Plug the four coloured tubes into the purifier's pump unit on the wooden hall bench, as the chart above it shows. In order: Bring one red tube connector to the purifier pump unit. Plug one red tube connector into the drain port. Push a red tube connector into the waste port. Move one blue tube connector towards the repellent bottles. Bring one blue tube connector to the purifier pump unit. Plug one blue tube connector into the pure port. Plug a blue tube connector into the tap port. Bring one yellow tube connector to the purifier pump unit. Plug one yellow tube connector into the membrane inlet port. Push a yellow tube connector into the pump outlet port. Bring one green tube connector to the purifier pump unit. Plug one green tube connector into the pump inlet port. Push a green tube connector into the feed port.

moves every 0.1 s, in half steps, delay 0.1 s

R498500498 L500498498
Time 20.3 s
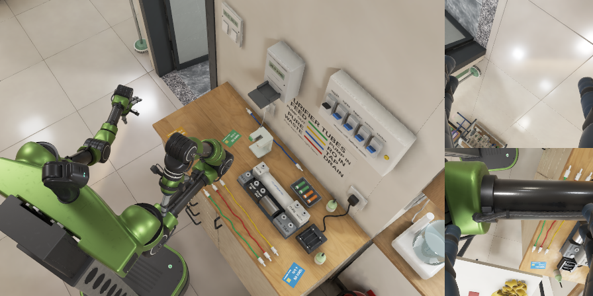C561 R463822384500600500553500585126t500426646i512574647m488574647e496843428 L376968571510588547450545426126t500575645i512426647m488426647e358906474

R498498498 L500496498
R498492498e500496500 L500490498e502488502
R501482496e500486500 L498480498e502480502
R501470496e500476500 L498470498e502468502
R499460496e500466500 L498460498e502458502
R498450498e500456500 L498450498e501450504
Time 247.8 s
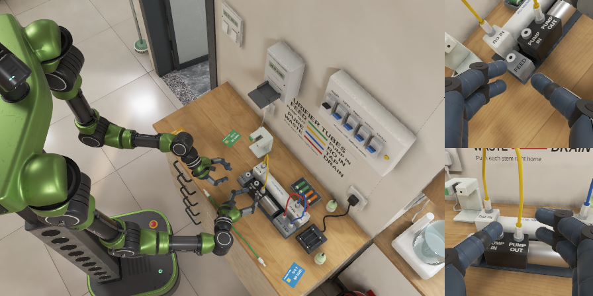C561 R528872404570519569571492430035t500474645i512526647m488525647e419835350 L503879431577563508472544415025t500522646i512479647m488480646e380837457

R526388457482468526500 L459508478525516542500
R526388457480468528500 L459506478525516540500
R526388459480468526500 L457506478523516539500
R518412468485476520500 L457506478523516539500
L457508478523516541500
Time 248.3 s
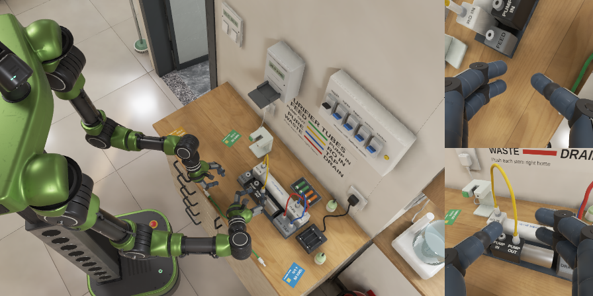C561 R533851396549539578585498447035t500474645i512526647m488525647e435831348 L494881426558580512451546426025t500522646i512479647m488480646e388836455

R503476492 L457508478523516541500
L459508478521516541500
R498496502500498500500 L462514481517516541500
L468524484509514540500
L477540489499510540500
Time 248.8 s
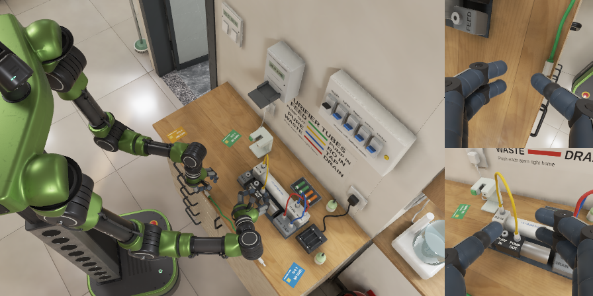C561 R533846395544542579587500451035t500474645i512526647m488525647e438830348 L486884422536591518431539439025t500522646i512479647m488480646e398835451

L487554494489508539500
L494564499480504540500
L498568502475502537500
L499552504478500529500
hold
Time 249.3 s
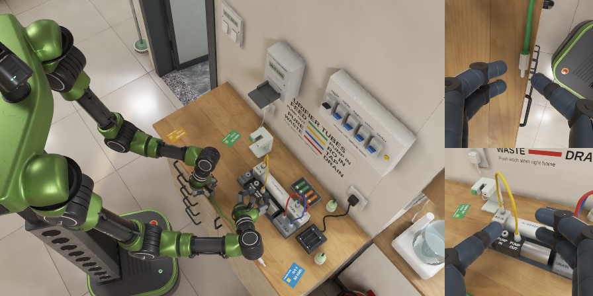C561 R534847395544542579587500451035t500474645i512526647m488525647e438830348 L484896421511599508421514440025t500522646i512479647m488480646e409832450

L498512502
hold
hold
hold
hold
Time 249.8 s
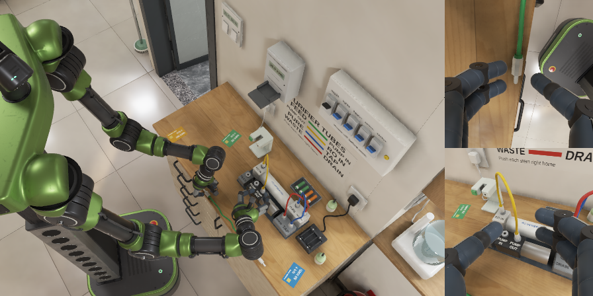C561 R533846395544542579587500451035t500474645i512526647m488525647e438830348 L483898421506600504421507439025t500522646i512479647m488480646e411831450

hold
hold
R497498504
hold
hold
R498500502
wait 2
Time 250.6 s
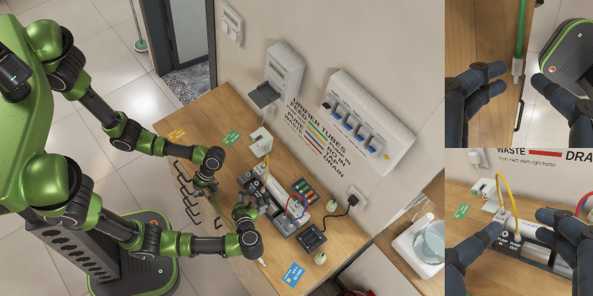C561 R534847395544542579587500451035t500474645i512526647m488525647e438830348 L484899421506600504421507440025t500522646i512479647m488480646e411831450

hold
L501522504495502505500
L505542509492502511500
L505552509
L503548506
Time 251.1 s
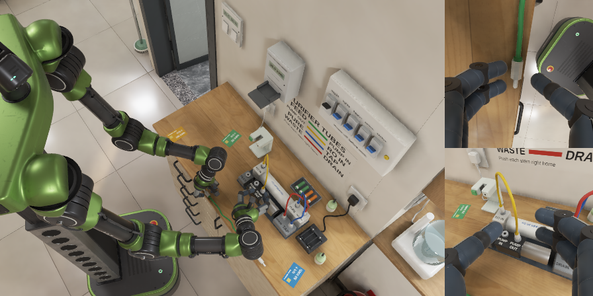C561 R534847395544542579587500451035t500474645i512526647m488525647e438830348 L484904422502600501420502440025t500522646i512479647m488480646e415830450

L499532504
L498516502
hold
hold
L496502501500502502500
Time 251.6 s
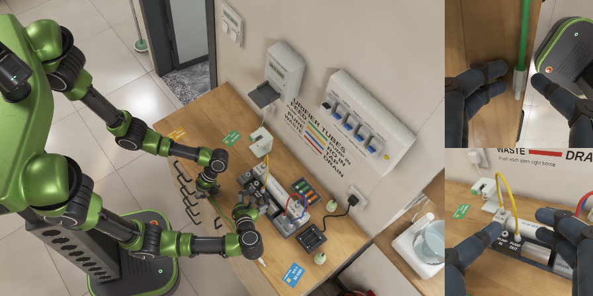C561 R533847395544542579587500451035t500474645i512526647m488525647e438830348 L485907422501600501420502440025t500522646i512479646m488480646e416829450

hold
hold
hold
Lt500495500i500503501m500503501
Li500504501m500504501
L494504499t500494500m500505500
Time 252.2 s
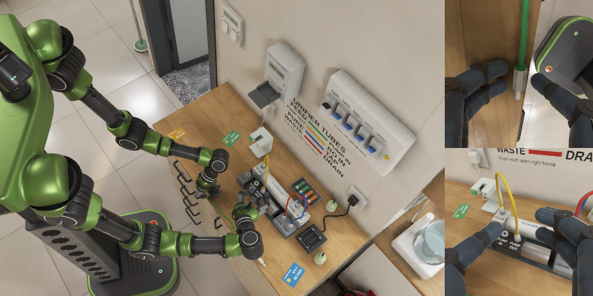C561 R534847395544542579587500451035t500474645i512526647m488525647e438830348 L485907422501600501420501441022t500520646i512480647m488480647e417829450

Lt500494500i500506500m500506500
Lt500495500i500506500m500506500
Lt500494500m500506500
Lt500500499i500506500m500501500
Lt500495498i500505498m500505498
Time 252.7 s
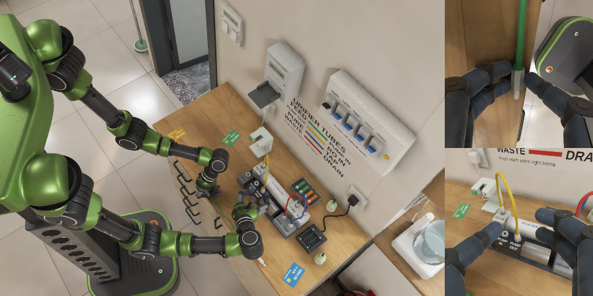C561 R534847395544542579587500451035t500474645i512526647m488525647e438830348 L485907422501600501420501441011t500513646i512484647m488485648e417829450

Lt500485493i500512495m500513495
Lt500476487i500519491m500520491
Lt500474485i500520491m500521490
Lt500475486
Lt500477487
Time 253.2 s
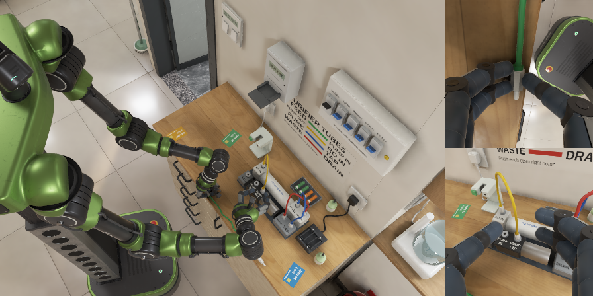C561 R534847395544542579587500451035t500474645i512526647m488525647e438830348 L485907422501600501420501441008t500511644i512485646m488486646e417829450

Li500521491
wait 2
L492494499508500489500
L490484499517500476500
L490472499525500465500
L492464499527500461500
